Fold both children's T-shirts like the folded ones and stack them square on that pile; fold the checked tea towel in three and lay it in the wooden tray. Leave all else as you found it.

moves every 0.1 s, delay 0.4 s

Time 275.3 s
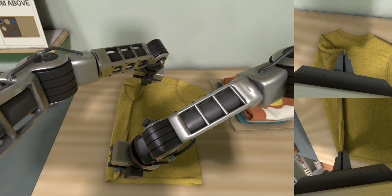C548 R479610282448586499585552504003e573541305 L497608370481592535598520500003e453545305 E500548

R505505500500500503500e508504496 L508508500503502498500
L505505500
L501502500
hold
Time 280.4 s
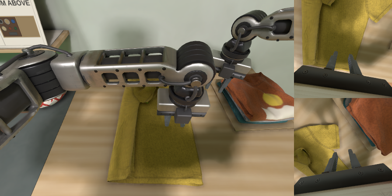C548 R560590345496600503592505460034e603511289 L522590305500600508600500496033e450545306 E500548

R497516516501505499500 L517516476
R498509508 L509509487
R499503503 L503503496499500499500
hold
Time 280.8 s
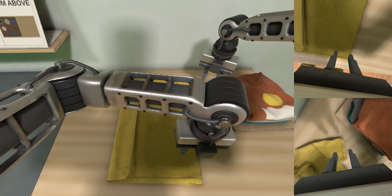C548 R561598359499600504586503450034e594518297 L531598287500600503600501497033e462551302 E500548

hold
R500508499 L500508498
R500516499 L501516496
R500520499 L501520496
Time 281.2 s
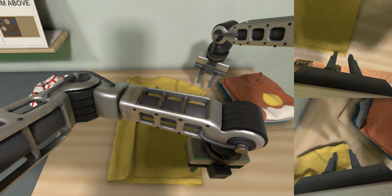C548 R560602364500600505584502446034e589522300 L536602280500600500600500497033e467554300 E500548

R500519499 L500520496
R500518499 L500519495
R500518498 L500518495
R500511499501500500500 L501511497
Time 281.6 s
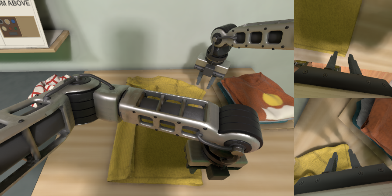C548 R560606363500600505584503446034e589523300 L536606280500600500600500497033e467555299 E500548

hold
L500500500
hold
hold
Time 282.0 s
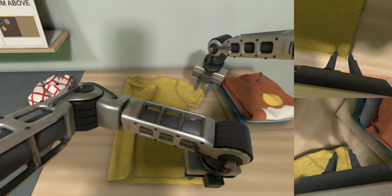C548 R560614363500600505584503446034e588528301 L536614278500600500600500497033e467559298 E500548

R500501500 L500501500
R500503500 L500502500
R500504501
R500503501
R500503500 L500501500
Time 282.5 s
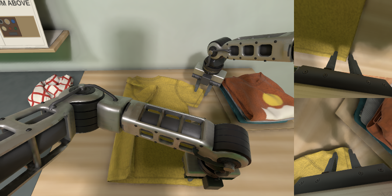C548 R560615363500600506584503446034e588528301 L537615277500600500600500497033e467559297 E500548

L500502500
hold
R500504500 L500502500
hold
hold
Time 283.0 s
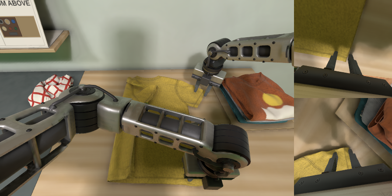C548 R560615363500600506584503446034e588529301 L537616277500600500600500497033e467560298 E500548

R500503500500500500495 L500502500500500501495
hold
R500503500500500500495 L500502501500500500495
hold
R500504499500500501495 L501502500500500499495
hold
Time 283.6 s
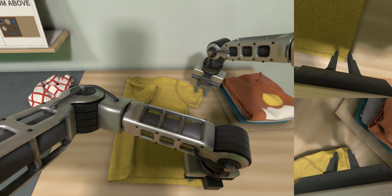C548 R561616363500600506584503446029e588529301 L537616277500600500600500497029e468560297 E500548

R500504499500501500495 L500502500500500500495
hold
R500504500499500500495 L501502501500500500495
hold
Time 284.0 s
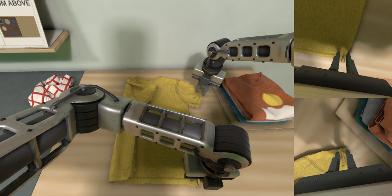C548 R561616363500600506584503446020e588529301 L537616277500600500600500497019e468559297 E500548

R500504499500500500497 L501502500500500499497
L500502500
R501503499500500500497 L500502500500500500497
hold
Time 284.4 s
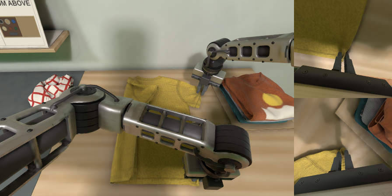C548 R560616363500600505584503446010e588529301 L537616278499600500600501497010e468559297 E500548

R501504499 L500503500
hold
hold
L500502500499500500504
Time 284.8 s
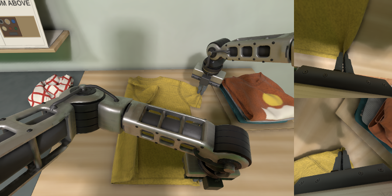C548 R560616363500600506584503446003e588529301 L537616277500600500600500497004e468559297 E500548

hold
hold
L500503500
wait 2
R499497499499497499500 L499500500500500498500
R498489499500494498500 L498496500500500496500
R494478500501492497500 L497492501500500494500
R490472499501490496500 L496490500500500493500
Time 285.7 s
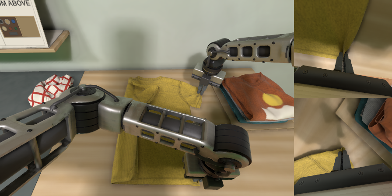C548 R560616363500600506584503446003e588529301 L537616278500600500600500497004e468560297 E500548

R486473499501489496500 L495490500500500493500
R483476500501490496500 L494490500500500494500
R480478500501491496500 L492491500500500494500
R476480500501490496500 L491493500500500494500
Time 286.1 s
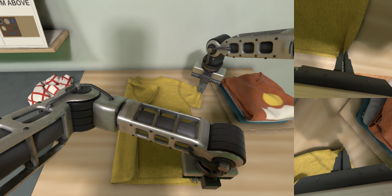C548 R559611363502600507588501452003e588525301 L536614277505600500600495497004e464559298 E500548

R473483501501490496500 L490494500500500494500
R472486501501491497500 L489495500500500494500
R472487501501492497500 L489495501500500495500
R471489500501491497500 L489496500500500495500
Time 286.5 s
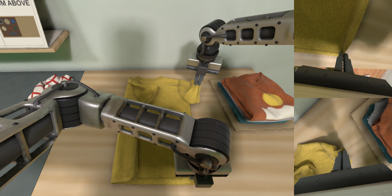C548 R552600363507599509594496466003e585519302 L533610277514599500599486497004e457559300 E500548

R470493501501491496500 L489497500500500495500
R470496501501491496500 L488498500500500494500
R469499501501491497500 L488500500500500494500
R469501500501491497500 L488500500500500494500
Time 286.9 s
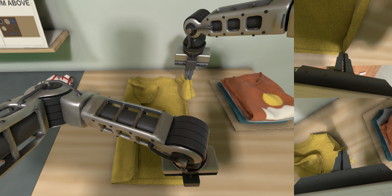C548 R542594363510599512597492477003e578515304 L529607278522598500597478497004e448560301 E500548

R469502500502491497500 L488501500500501495500
R469504500502491496500 L489501500500501494500
R470507501502491496500 L489502500500500494500
R471511501501490496500 L488504500500500494500
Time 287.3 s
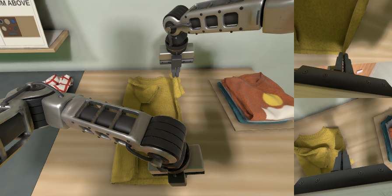C548 R527591363514598515599487492003e567515306 L524606278531595500595469497004e439561300 E500548

R473515501501489496500 L489506500500500493500
R477519501502489496500 L491507500500500493500
R482523500502488496500 L493508500500500493500
R486525500502488496500 L495509500500500493500
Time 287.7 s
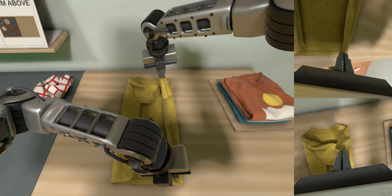C548 R514593363518596520598481505003e556517307 L519607278539592500592461497004e428563297 E500548

R490523500502490496500 L496508500500500493500
R494519501501493497500 L498506500500500495500
R498511500500496499500 L499504500
L500502500500500499500
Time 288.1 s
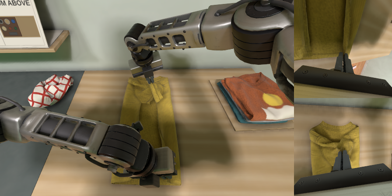C548 R504601363520595524595475521003e545523307 L515609277548588500588452497004e418565292 E500548

hold
R500500500
hold
R499500500500500499500
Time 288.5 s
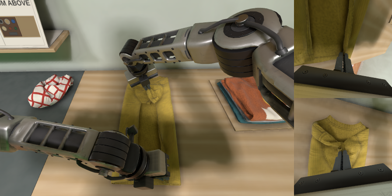C548 R501609364521594528591471531003e541529306 L514612277554584500584446497004e413567288 E500548

R497499500501499499500 L498499500
R494499499501499498500 L496499500
R492499499502499498500e494506499 L495499500e497499498
R492499498502499498500e494507499 L496499499e496496501
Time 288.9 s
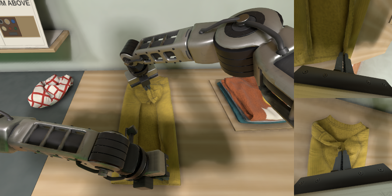C548 R501609364521594528591471531003e541528306 L514612277555584500584445497004e412567288 E500548

R493499499501499498500 L496499499
R493498499501499498500 L496499499
R495499499 L497499500
hold
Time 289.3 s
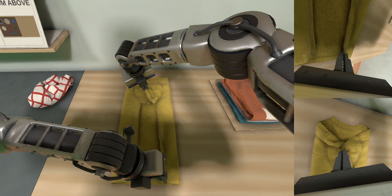C548 R498608363523593530589468531003e539529306 L512612277555584500584445497004e411566287 E500548

L500500500
hold
hold
hold
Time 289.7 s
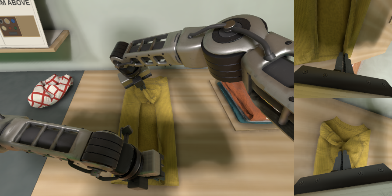C548 R496607363525592532588465532003e536530305 L511611277555584500584445497004e409565287 E500548

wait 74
R500500497 L500500497
R500500493499500499500 L500500492500499500500
R500500489498501498500 L500500488
R500500486498501498500 L500500485
R500500484498500498500 L500500484
R501500484497500498500 L500500484
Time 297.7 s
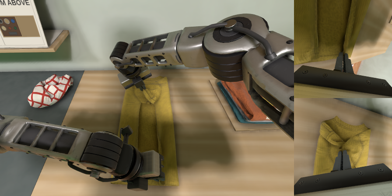C548 R496608362525592532588465532003e537530305 L511611276555584500584445497004e409565287 E500548

R500501484497501499500 L500500484
R500500485498501499500 L500500484e505505498
R500500485498501498500 L500500484
R500500485497500498500 L500500485
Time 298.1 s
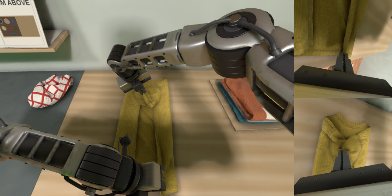C548 R496608356527592529587464532003e537528306 L511611270555584501584445497004e410568285 E500548

R499501487 L500500487
R500500491499500499500 L501500490
R500500495499501499500
hold
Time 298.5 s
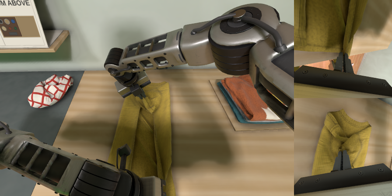C548 R496608349530592525587463532003e538527306 L511611263555584501584445497004e412571284 E500548

R500500500
L500500500
E500502
E500514
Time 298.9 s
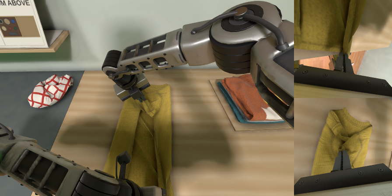C548 R496608346531592523587463533003e538526306 L511611260555584501584445497004e413574283 E500548

E500532
E500543
E500536
hold
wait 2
